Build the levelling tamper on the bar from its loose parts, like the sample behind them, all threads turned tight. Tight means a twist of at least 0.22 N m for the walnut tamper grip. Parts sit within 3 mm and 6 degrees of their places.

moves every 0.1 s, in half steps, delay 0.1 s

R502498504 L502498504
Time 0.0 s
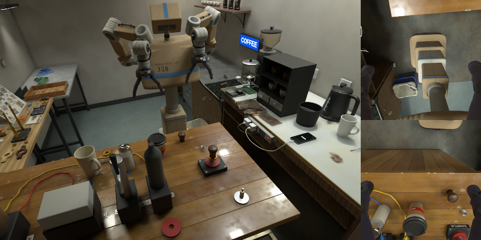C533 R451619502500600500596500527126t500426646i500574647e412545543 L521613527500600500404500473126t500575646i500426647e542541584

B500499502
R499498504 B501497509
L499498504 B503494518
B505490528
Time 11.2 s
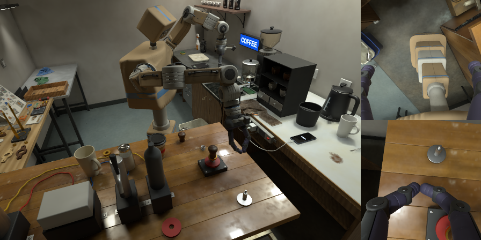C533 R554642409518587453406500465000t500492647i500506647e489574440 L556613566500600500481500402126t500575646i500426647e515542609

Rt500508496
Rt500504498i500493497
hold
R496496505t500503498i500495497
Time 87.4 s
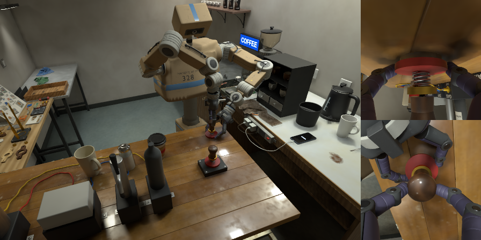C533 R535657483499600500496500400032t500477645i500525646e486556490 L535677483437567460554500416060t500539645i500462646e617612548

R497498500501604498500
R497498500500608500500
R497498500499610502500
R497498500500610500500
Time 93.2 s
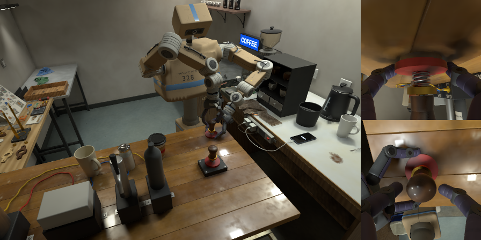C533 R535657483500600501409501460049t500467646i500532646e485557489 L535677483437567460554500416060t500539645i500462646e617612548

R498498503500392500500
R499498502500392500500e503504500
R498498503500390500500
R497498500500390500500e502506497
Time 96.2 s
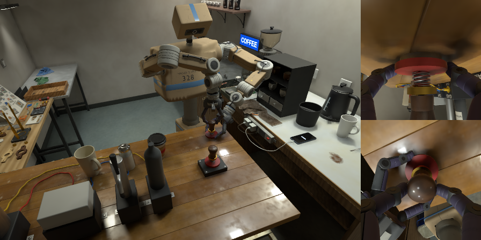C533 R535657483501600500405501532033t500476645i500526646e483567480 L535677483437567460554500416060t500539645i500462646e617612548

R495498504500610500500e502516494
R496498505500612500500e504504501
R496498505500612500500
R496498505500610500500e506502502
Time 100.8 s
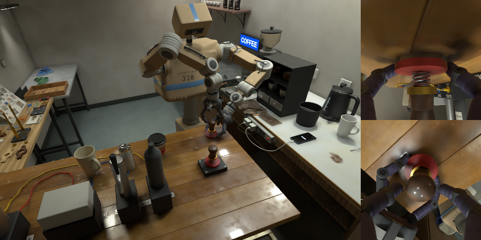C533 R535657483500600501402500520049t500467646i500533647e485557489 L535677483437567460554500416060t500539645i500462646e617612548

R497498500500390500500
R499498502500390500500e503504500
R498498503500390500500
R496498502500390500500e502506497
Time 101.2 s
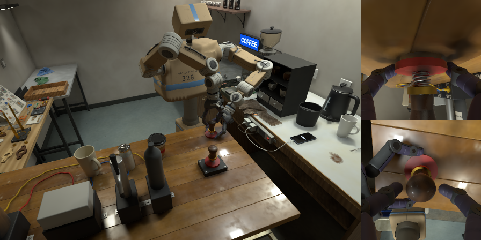C533 R535657483500600501418500442049t500467646i500533647e486557489 L535677483437567460554500416060t500539645i500462646e617612548

R497496500500392500500e501506496
R499498502500390500500
R499498502500388500500
R498498503500396500500
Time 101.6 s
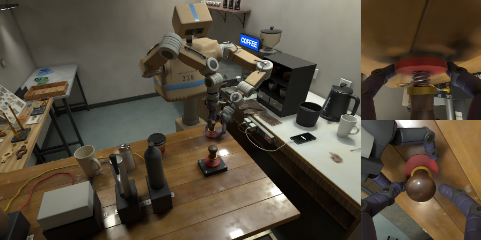C533 R535657483499600501485500401049t500467646i500533647e486556491 L535677483437567460554500416060t500539645i500462646e617612548

R498496503501434498500
hold
R497498500
hold
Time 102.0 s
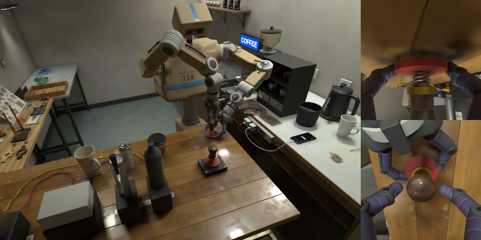C533 R535657483500600501524501403049t500467646i500533647e487555492 L535677483437567460554500416060t500539645i500462646e617612548

Rt500505500i500495500
hold
Rt500505500i500495500
Rt500504500i500495500
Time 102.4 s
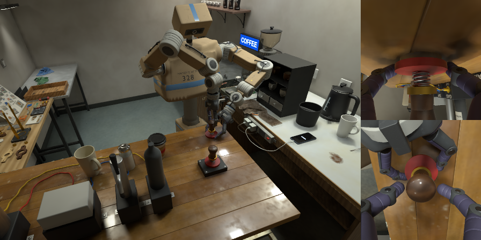C533 R535657483500600501524501403042t500471646i500529647e487555492 L535677483437567460554500416060t500539645i500462646e617612548

Rt500504500i500495500
Rt500504500i500500499
Rt500507498i500488497
Rt500522492i500466486
Rt500534483i500450471
Rt500537480i500448466
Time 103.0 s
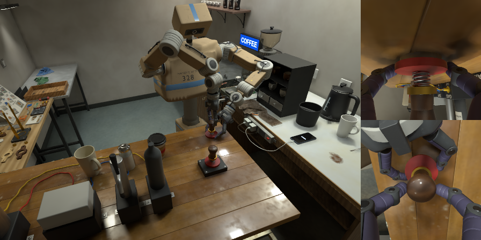C533 R535657483500600501523501403033t500475645i500525646e487555492 L535677483437567460554500416060t500539645i500462646e617612548

R498498503500506500500t500538479i500448465
R498498503500544500500i500448466
R498498503500584500500t500537480
R497498500500604500500
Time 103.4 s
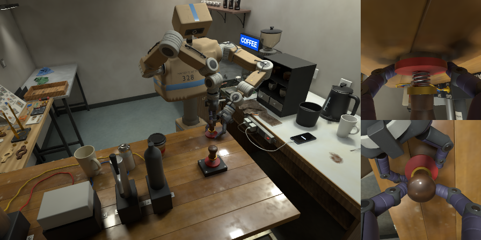C533 R535657483500600501493501400032t500476645i500525646e486556490 L535677483437567460554500416060t500539645i500462646e617612548

R497498500500610500500
R497498500500610500500
R496498502500610500500
R496498502500610500500
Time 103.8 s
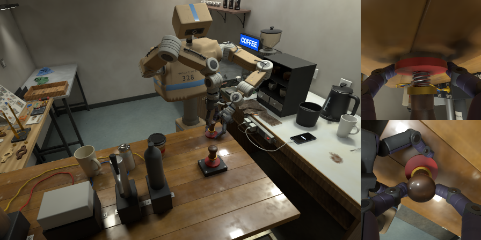C533 R535657483500600500423501436032t500476645i500525646e484560486 L535677483437567460554500416060t500539645i500462646e617612548

R496498502500608500500
R496498502500610500500
R496498502500610500500
R496498502500610500500
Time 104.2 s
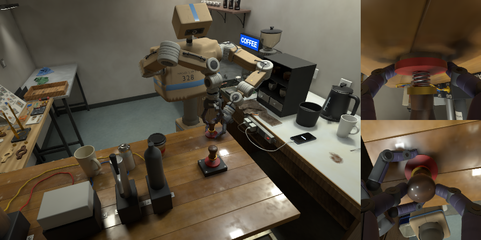C533 R535657483501600500400501510032t500476645i500525646e483565482 L535677483437567460554500416060t500539645i500462646e617612548

R496498502500610500500
R496498502500610500500
R496498502500610500500
R498498503500608500500e504508498
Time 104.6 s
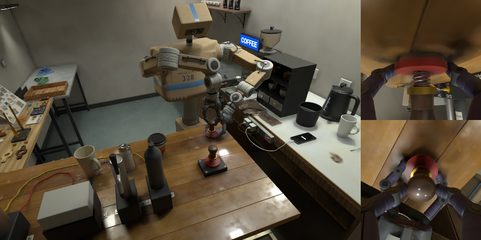C533 R534657483501600500438500578032t500476645i500525646e483569479 L535677483437567460554500416060t500539645i500462646e617612548

R498498503500610500500e505498504
R496498505500610500500e505498504
R496498505500610500500e504504501
R498498503500610500500e508502503
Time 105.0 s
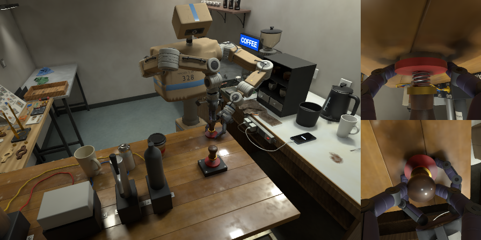C533 R534657483500600500514500599032t500476645i500525646e483569480 L535677483437567460554500416060t500539645i500462646e617612548

R498498503500608500500e506502502
R498498503500610500500e505500504
R498498503500610500500e503500502
R498498503500610500500e506502502
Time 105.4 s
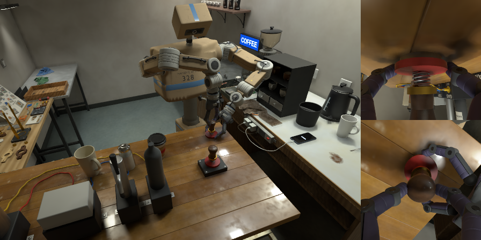C533 R534657483500600500580500560032t500476645i500525646e483569480 L535677483437567460554500416060t500539645i500462646e617612548

R498498503500612500500e504504501
R498498503500610500500e506504502
R498498503500602500500e506504502
R498498503500566500500
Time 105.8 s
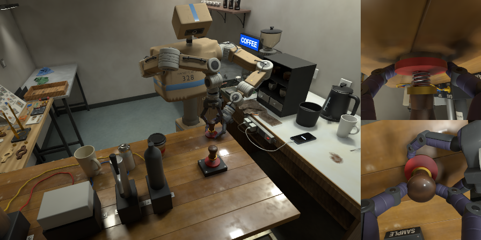C533 R534657483500600500599500487032t500476645i500525646e484569480 L535677483437567460553500415060t500539645i500462646e617612548

R499498502500528500500
R499500502
hold
Rt500529487i500457477 Lt500467490i500547481
Rt500510497i500484495 Lt500488498i500518497
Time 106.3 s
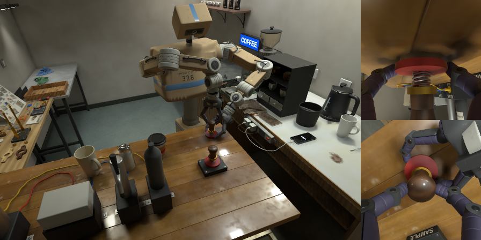C533 R534657483500600500597500476032t500476645i500525646e483569480 L535677483437567461553500415060t500539645i500462646e617612548

Rt500499500i500501500 Lt500501500i500499500
Rt500497500i500503500 Lt500503500i500497500
Rt500496500i500504500 Lt500505500i500496500
Rt500489500i500510500 Lt500511500i500490500
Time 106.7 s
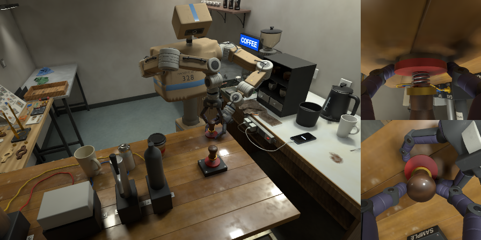C533 R534658483499600500597501475039t500473645i500528646e484569480 L535677483437567460554500416067t500543645i500458646e617612548

Rt500488501i500510500 Lt500508500i500490500
Rt500493501i500506500 Lt500504500i500494500
Li500499500
Rt500501500
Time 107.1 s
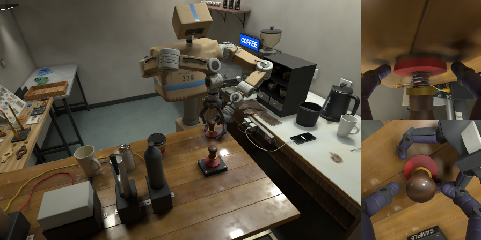C533 R534658483499600500597501475057t500463646i500536646e484569480 L535677483437567460554500416083t500550646i500450646e617612548

R498494503 L502496504
R498474503 L515484514
R498450503e497462518 L532472524e530474520
R491428508e486442525 L546458535
R481412515e475436526 L557448541
